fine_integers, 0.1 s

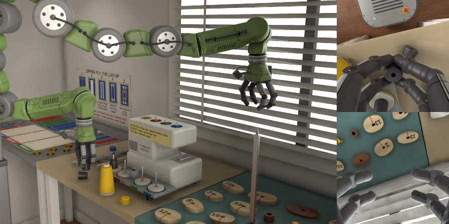R 642 -529 332, 10 0 -99, 34 94 4, 54, tips 18 -35 135, 18 35 134, -18 35 135, -18 -35 135. L 282 -8 77, 0 0 -100, 25 97 0, 0, tips 19 8 145, 18 -7 145, -18 -7 145, -18 9 145. Base. Camera -482 -1276 606, 67 71 -22, 73 -69 1
64235,-52861,33176,5276,29926,306,5358,1848,-3495,13462,1842,3463,13416,-1842,3500,13458,-1842,-3467,13485,28186,-847,7724,3947,31146,14,0,1913,768,14541,1842,-713,14543,-1842,-731,14520,-1842,865,14521,0,0,0

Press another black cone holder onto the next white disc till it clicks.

64228,-52842,33184,5274,29913,303,5362,1848,-3501,13460,1842,3512,13489,-1842,3577,13495,-1842,-3437,13478,27678,-38,10686,6649,30694,23,0,1802,13,14244,1842,465,13966,-1842,452,13984,-1842,-300,14018,-11,0,-1
